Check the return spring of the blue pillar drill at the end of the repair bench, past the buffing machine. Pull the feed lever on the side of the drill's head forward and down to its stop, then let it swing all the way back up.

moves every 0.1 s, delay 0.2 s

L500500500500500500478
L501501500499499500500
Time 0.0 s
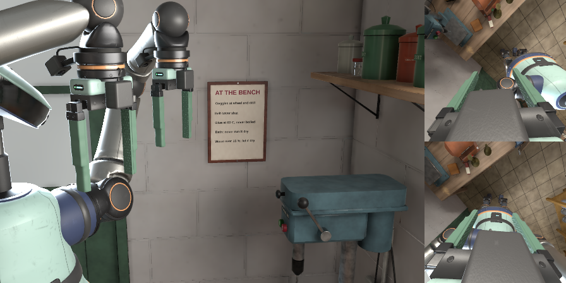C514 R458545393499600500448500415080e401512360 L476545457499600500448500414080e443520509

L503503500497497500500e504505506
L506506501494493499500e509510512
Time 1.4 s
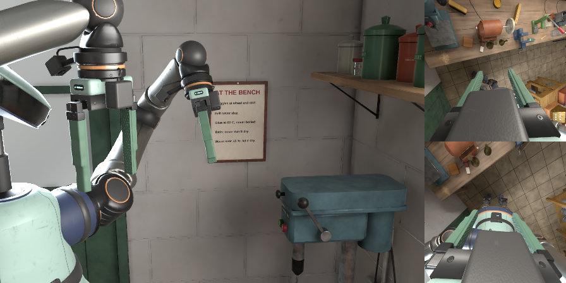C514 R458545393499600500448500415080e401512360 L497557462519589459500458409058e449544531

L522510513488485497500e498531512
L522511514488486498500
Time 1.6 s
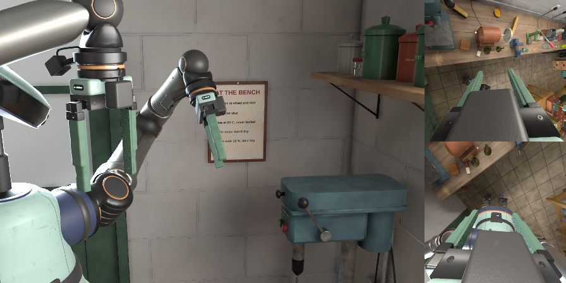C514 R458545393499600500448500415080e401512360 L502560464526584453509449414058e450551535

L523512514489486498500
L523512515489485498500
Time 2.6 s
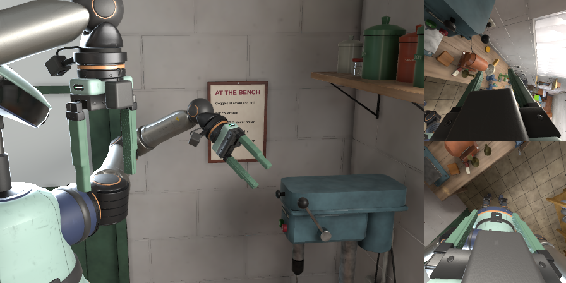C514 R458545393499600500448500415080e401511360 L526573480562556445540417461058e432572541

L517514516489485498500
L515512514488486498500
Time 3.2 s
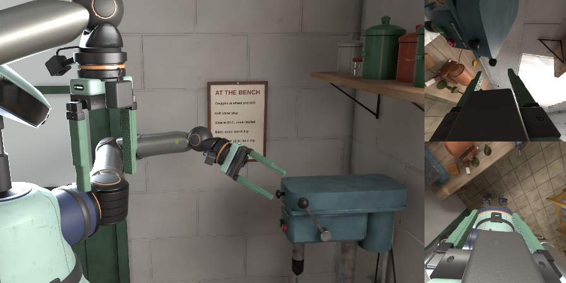C514 R458545393499600500448500415080e401511360 L537582489581539456543410498058e422572540

hold
hold
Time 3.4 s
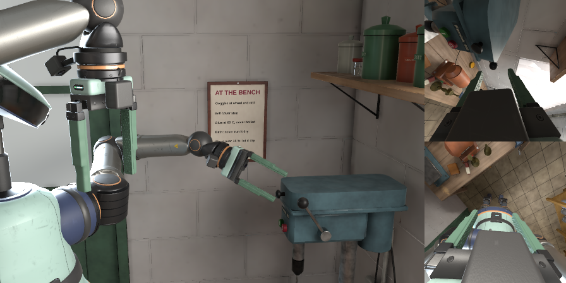C514 R458545393499600500448500415080e401511360 L538583490583537458542409504058e421571540

L501500499
L506503495
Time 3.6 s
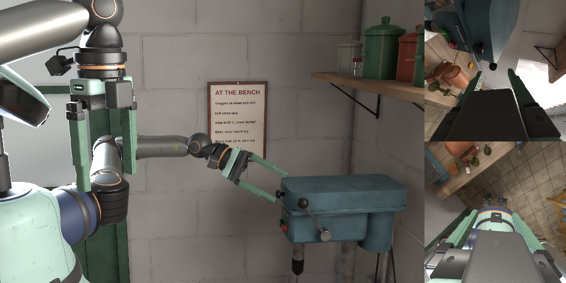C514 R458545393499600500448500415080e401511360 L538583490583536458542409505058e421571540

L513507491
L521511486501500501500
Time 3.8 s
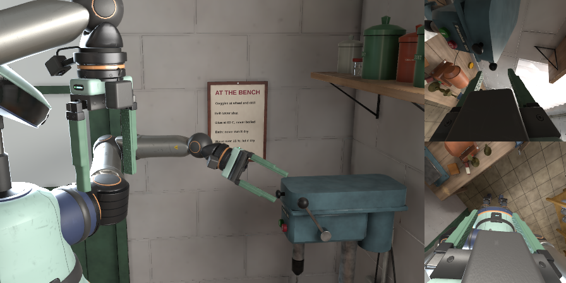C514 R458545393499600500448500415080e401511360 L538583490583536458542409505058e421571540

L525513482
L524512483500501500500
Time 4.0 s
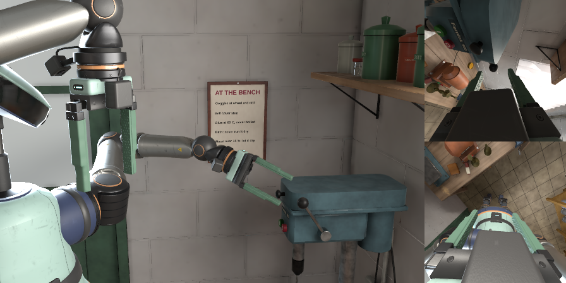C514 R458545393499600500448500415080e401511360 L542585488583537458542409504058e424568540

L520510488500501500460
L514506493500500500460
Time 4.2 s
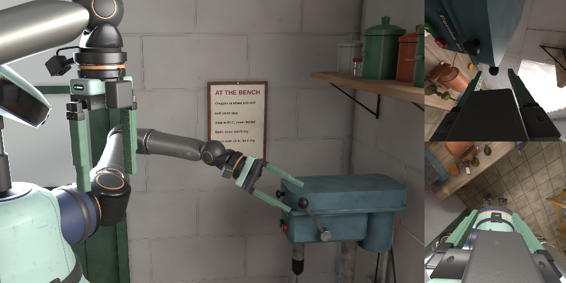C514 R458545393499600500448500415080e401511360 L548589483583538458543410504058e431563540

L509504496500500499460
L504502498500500499460
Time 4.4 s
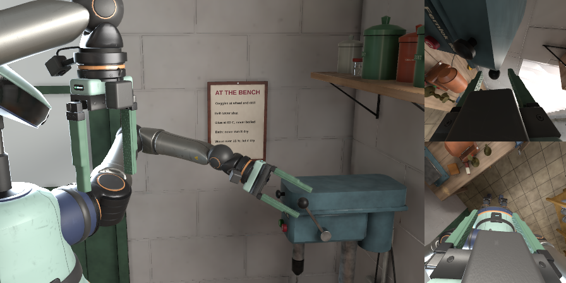C514 R458545393499600500448500415080e401511360 L552591481583538458543410503054e438562540

L501500500500500500460
hold
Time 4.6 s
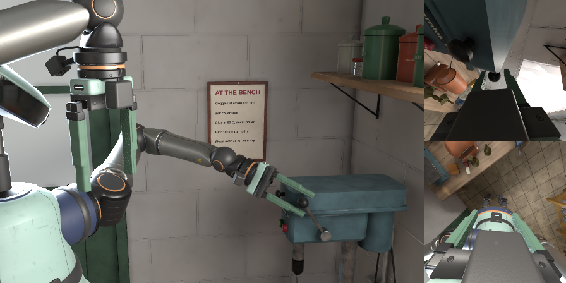C514 R458545393499600500448500415080e401511360 L553591481583537458542409503036e440562540

L500498500
hold
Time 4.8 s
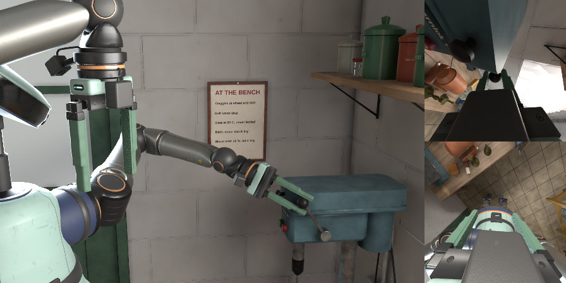C514 R458545393499600500448500415080e401511360 L553592481583537458543410504027e441562540

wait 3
L500497500
L500496500
hold
hold
L495501500500500498500
L488507500500500497500
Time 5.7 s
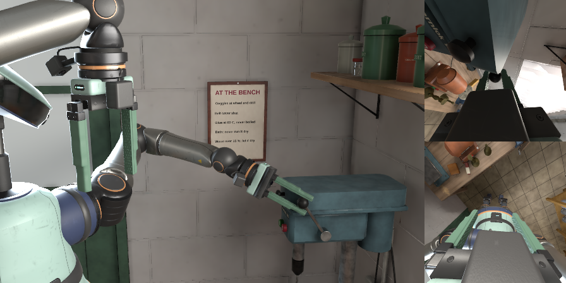C514 R458545393499600500448500415080e401512360 L553592481583537458543410504027e440562540

L480517499500501494500
L474527499500502494500
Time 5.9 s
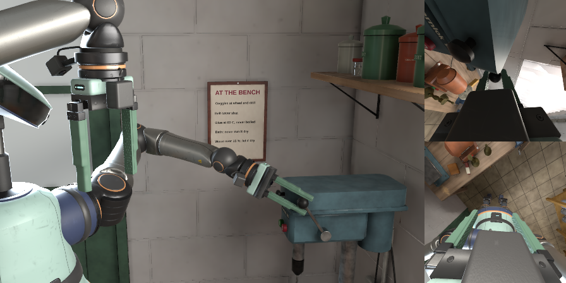C514 R458545393499600500448500415080e401511360 L553592481583537458542409504027e440562540

L473539498499502496500
L477547498500502498500
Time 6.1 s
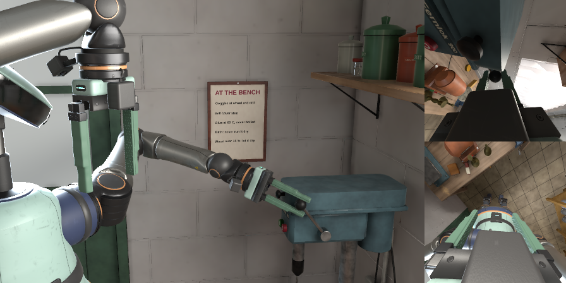C514 R459545392499600500448500415080e401511360 L551593480585530458535406503027e437567541

L484555499500502499500
L494559499501502499500
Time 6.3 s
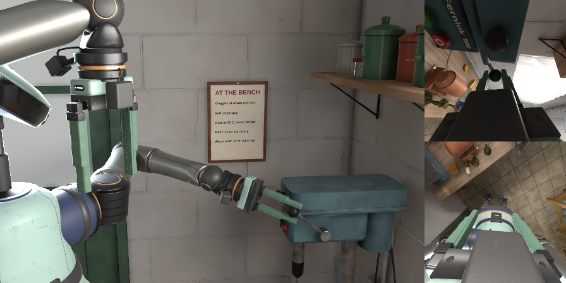C514 R458545392499600500448500415080e401511360 L547597480587522456526404503027e432579542

L504561500501501500500
L512562500502501502500
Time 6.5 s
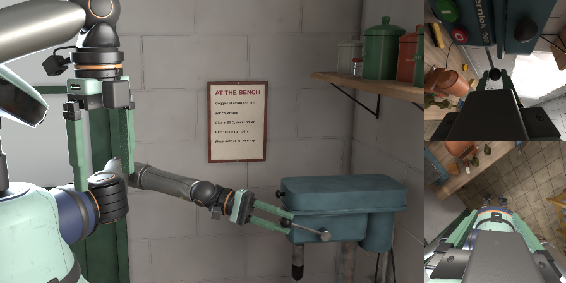C514 R457545393499600500448500415080e401511360 L542604479587515454518402503027e427590541

L519559501502500504500
L522551501502500503500e521515497
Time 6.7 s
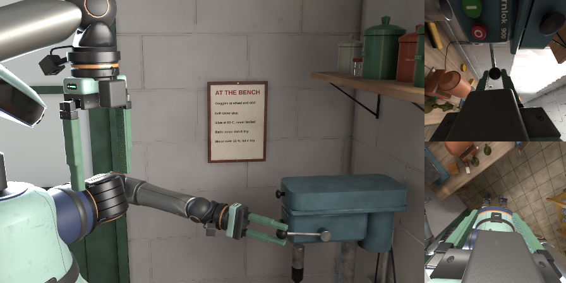C514 R456545393500600500448500415080e401511360 L540611479587507452510401503027e424600538

L522542501502500503500e522508500
L523539501502500506500e523504501
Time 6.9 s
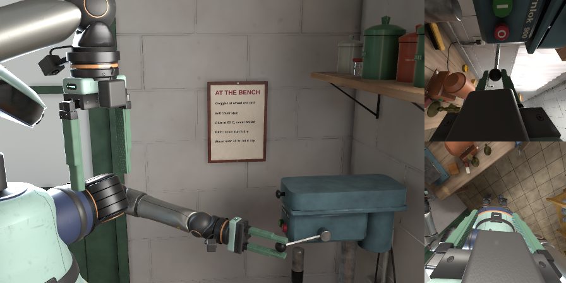C514 R456545393500600500448500415080e401511360 L541619479587505451507400502027e425606536

L523535501502500507500e521504500
L522532501502500506500e520504499
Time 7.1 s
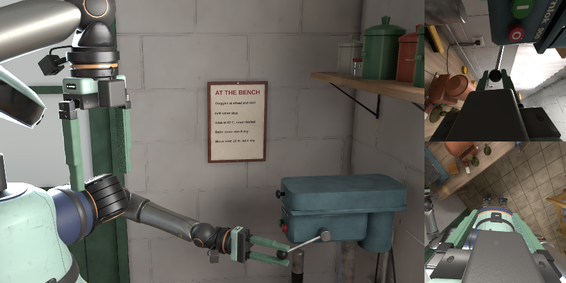C514 R456545393500600500448500415080e401512360 L543624479586500450501400502027e428608536

L521528501502499506500e518504499
L520526501
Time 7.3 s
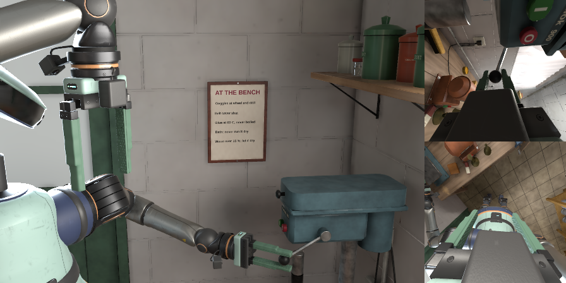C514 R456545393500600500448500415080e401512360 L545627479586499449500400501028e430609536

L518523500
hold
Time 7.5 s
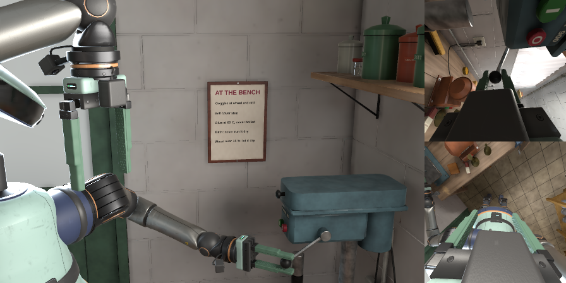C514 R456545393500600500448500415080e401512360 L546629479585498448498400501028e432610536

hold
L515517502501498507540
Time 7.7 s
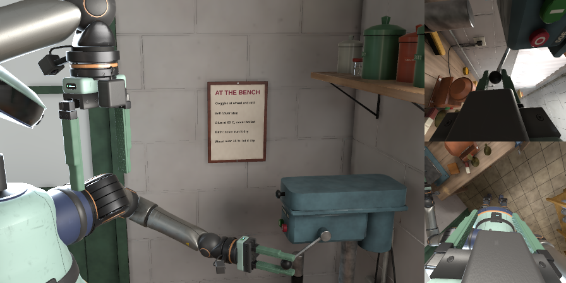C514 R456545393500600500448500415080e401512360 L546629479585498448498400501027e433610536

L512512504501498507540
L505507508502498507540
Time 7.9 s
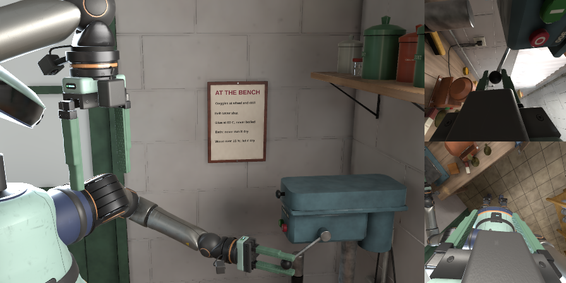C514 R456545393500600500448500415080e401512360 L546629479585498448498400501027e433610536

L494508514502498508524e492477508
L483509522501498507500
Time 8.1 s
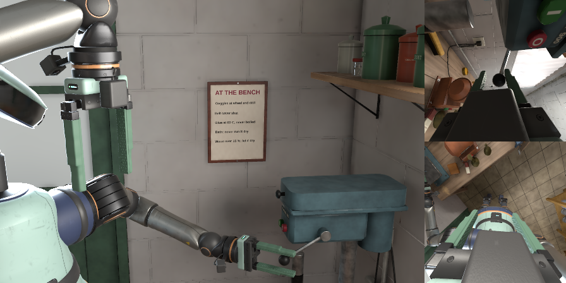C514 R457545392500600500448500415080e401512360 L547627479585497448498400502055e432609536

L470511527e476462508
L461511528e474457506
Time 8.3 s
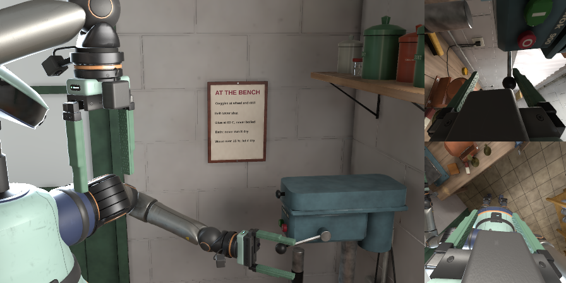C514 R458545392499600500448500415080e401512360 L546625480586500448500400501080e431605538

L458512526502499503500e476457503
L473496515e487468501
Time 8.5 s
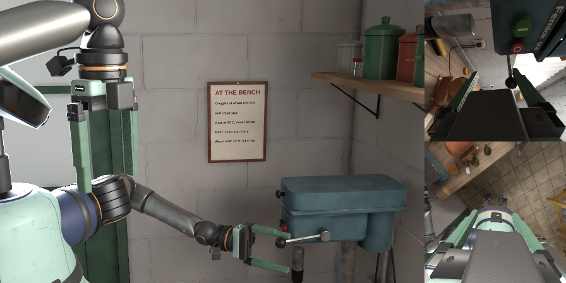C514 R458545392499600500448500415080e401512360 L542623484586501449502400502080e427597539

L485498508e495476501
L493500504
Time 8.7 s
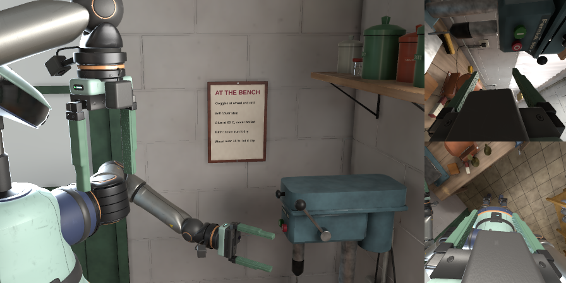C514 R458545393499600500448500415080e401512360 L532626490586504449505400500079e422588540

hold
hold
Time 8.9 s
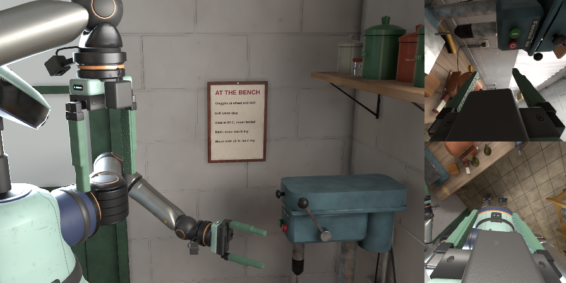C514 R458545393499600500448500415080e401512360 L529626492586504450505400500079e420582540

hold
hold
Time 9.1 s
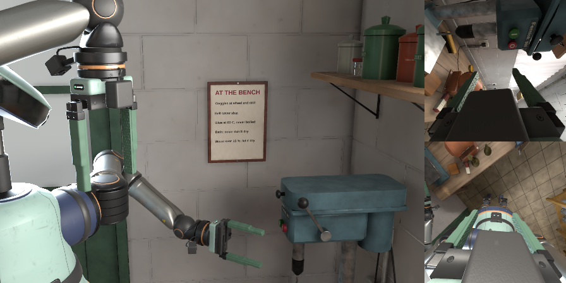C514 R458545393499600500448500415080e401512360 L528626493586504449505400500079e420582540

hold
L500501500
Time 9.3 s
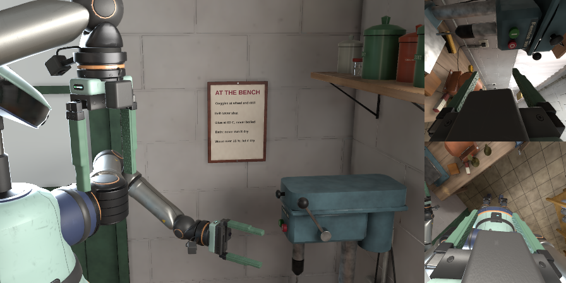C514 R458545393499600500448500415080e401512360 L528626492586504449505400500079e420582540

L500503500
hold
hold
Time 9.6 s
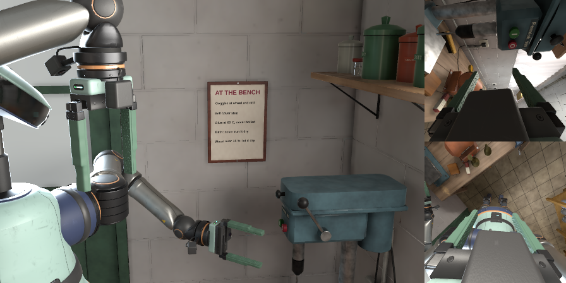C514 R458545393499600500448500415080e401512360 L528626492586504449505400500079e420582540

hold
hold
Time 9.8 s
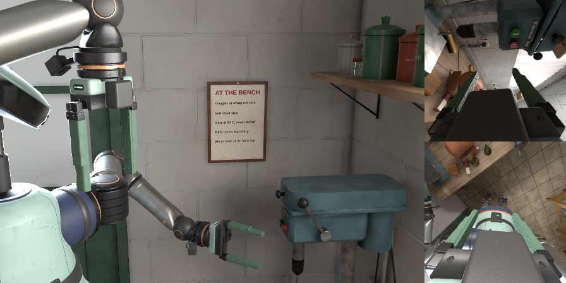C514 R458545393499600500448500415080e401512360 L528627492586504449505400500079e421582540

hold
hold
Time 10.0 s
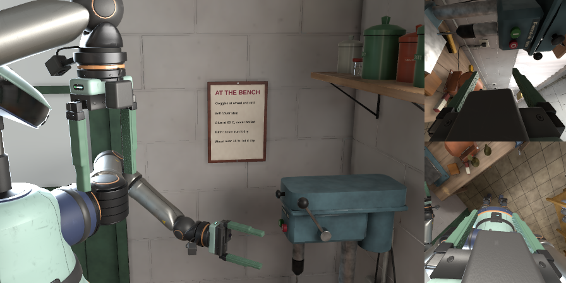C514 R458545393499600500448500415080e401512360 L528627492586504449505400500079e421582540

hold
hold
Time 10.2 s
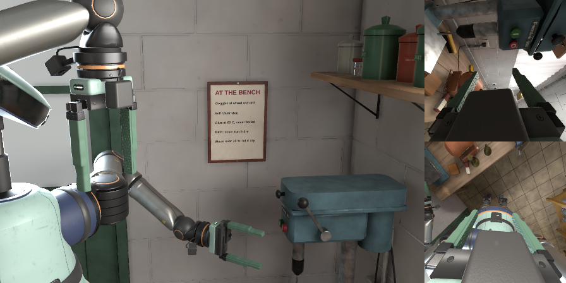C514 R458545393499600500448500415080e401512360 L528627492586504449505400500079e421582540

hold
hold
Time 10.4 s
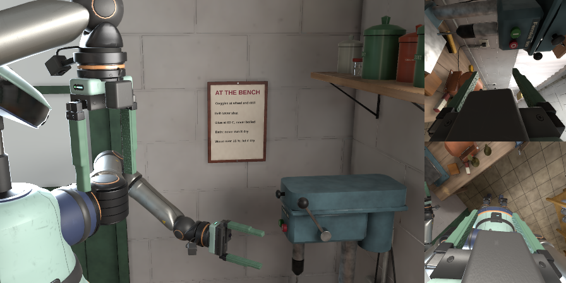C514 R458545393499600500448500415080e401512360 L528627492586504449505400500079e421582540

hold
hold
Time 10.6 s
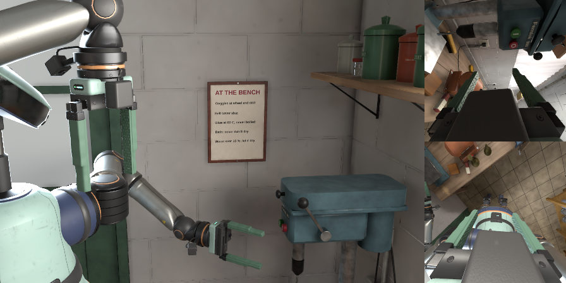C514 R458545393499600500448500415080e401512360 L528627492586504449505400500079e421582540

done
